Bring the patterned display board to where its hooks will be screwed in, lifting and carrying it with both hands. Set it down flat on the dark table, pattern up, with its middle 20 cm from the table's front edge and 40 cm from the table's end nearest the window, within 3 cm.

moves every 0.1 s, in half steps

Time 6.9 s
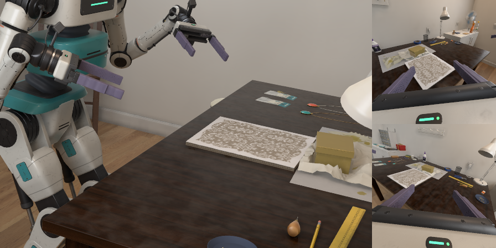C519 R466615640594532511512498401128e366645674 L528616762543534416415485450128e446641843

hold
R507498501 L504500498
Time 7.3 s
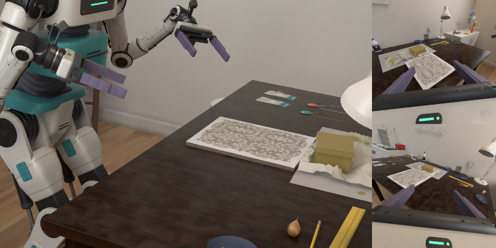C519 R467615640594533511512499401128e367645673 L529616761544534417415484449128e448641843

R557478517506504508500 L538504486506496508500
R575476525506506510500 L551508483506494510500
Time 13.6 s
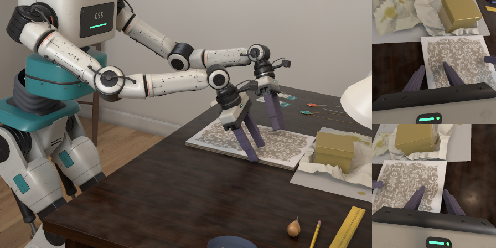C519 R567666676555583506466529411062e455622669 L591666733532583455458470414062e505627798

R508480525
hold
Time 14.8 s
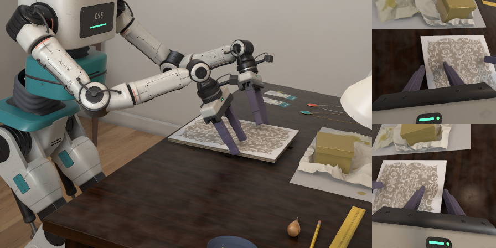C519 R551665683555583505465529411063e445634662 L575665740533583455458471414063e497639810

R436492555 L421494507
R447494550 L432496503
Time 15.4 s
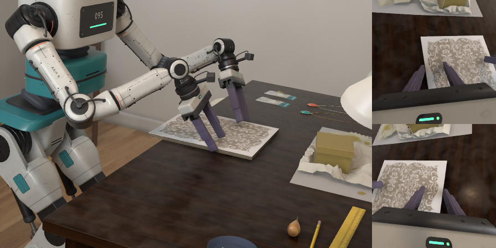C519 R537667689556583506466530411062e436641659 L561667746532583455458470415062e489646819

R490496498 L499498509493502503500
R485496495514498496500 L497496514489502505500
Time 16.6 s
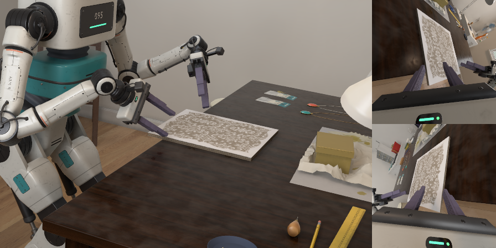C519 R499658698572555542477577440060e383658655 L527658769513556418470424443060e453659840

R453496511536502487500 L455498527466502518500
R466506506535502485500 L470508521467504520500
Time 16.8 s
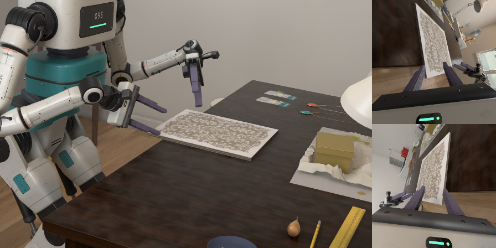C519 R492657700576542550481587454060e371657658 L521657773509543410477413456060e447660839

R477520501535502485500 L483520516467504520500
R490538496535502485500e449500539 L494536511466502518500
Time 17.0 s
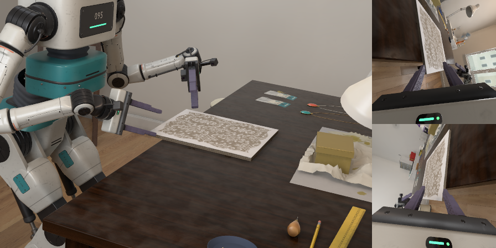C519 R489659700578531554486593466060e363656661 L519659775504532405483407468060e444661838

R498548494533504486500e470512552 L499548507468500518500
R504546505533504486500e490524569 L499548492468500518500
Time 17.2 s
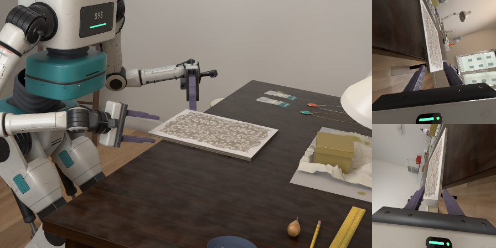C519 R488665699580520556491597479060e359657666 L518665776503520402490403480060e443663835

R509538522533502486500e506530578 L492540475470502517500
R518522542526502489500 L482524458477502512500
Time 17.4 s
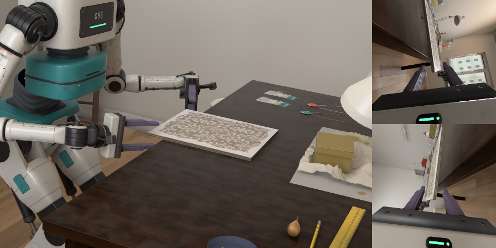C519 R489668701582511557495599489060e360660675 L518668774501510401495401490060e442664831

R522508554517502493500 L478510448484500509500e478514457
R519500546507500497500 L481502454
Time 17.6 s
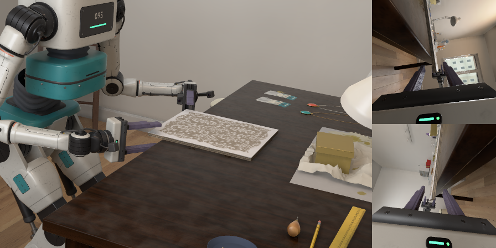C519 R492670707582501557499600499060e362663681 L515670768501501400499400499060e440666826

R514500533502500499500 L486500467
R507500517 L491500484
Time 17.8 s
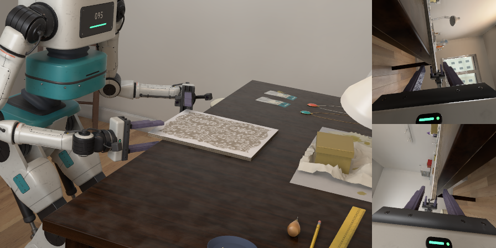C519 R494670711582500557500600500060e364664683 L514670764501500400500400500060e438666824

L498500496500500500500
hold
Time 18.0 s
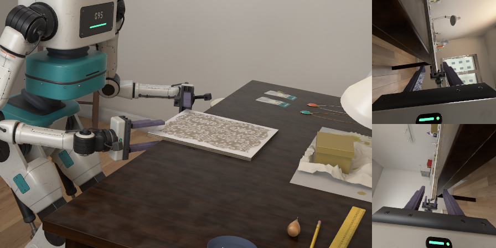C519 R494670712583500556500600500060e364664684 L513670763501501400500400499060e438666824

hold
R500500500500500500460 L500500500500500500460
R500500500500500500460 L500500500500500500460
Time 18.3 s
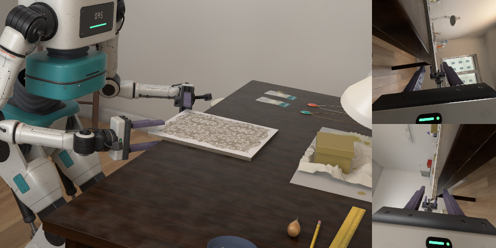C519 R494670712583500556500600500060e364664683 L513670763501500400500400500060e438666824

R500500500500500500460 L500500500500500500460
R500500500500500500460 L500500500500500500460
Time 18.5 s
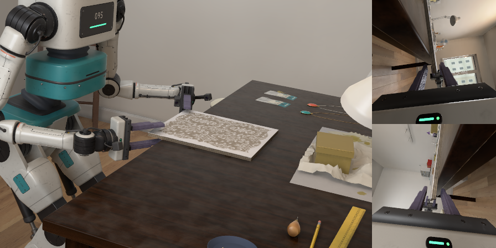C519 R494670712583500556499600500045e364664683 L513670763501500400500400500043e438666824

R500500500500500500466 L500500500500500500468
hold
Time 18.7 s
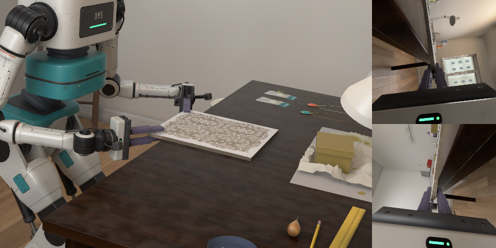C519 R494670712583500556500600500020e364664683 L513670763501500400500400500012e438666824

hold
hold
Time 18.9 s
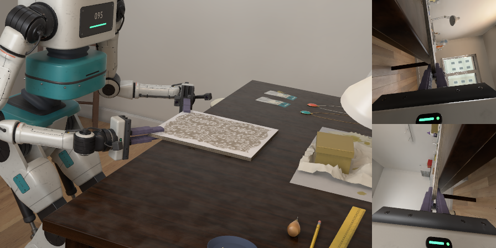C519 R494670712583500556500600500012e364664683 L513670763501500400500400500012e438666824

R500502500 L500502500
R500494500 L500494500
R500482500499500498500 L500484500499500498500
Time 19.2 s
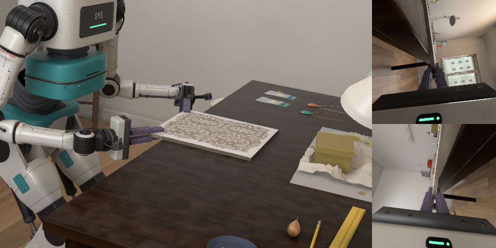C519 R494670712583500556500600500012e364664683 L513669763501500400500400500012e438667824

R500466500498500496500 L500468500498500494500
R500456500496500491500 L500458500
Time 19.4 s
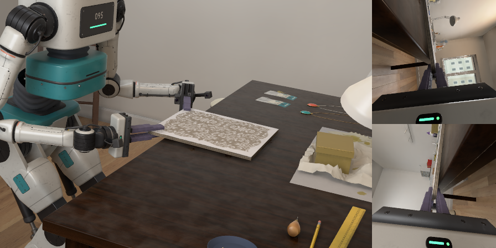C519 R494667712583501556499600500012e363663682 L513667763501500400501400500012e438666824

R500458500 L500460500496500491500
R500470500 L498472501
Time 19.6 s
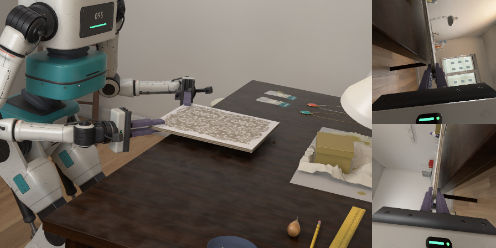C519 R494663712583500556501600499012e363663680 L513663763501500400499400500012e438666825

R500482500 L500484500
hold
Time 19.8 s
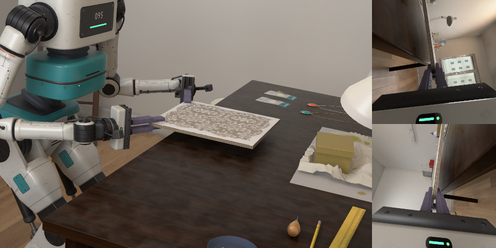C519 R494661712583500557501600499012e363663680 L513661763501499400499400501012e438666825

R500496500498500494500
L498498501498500494500
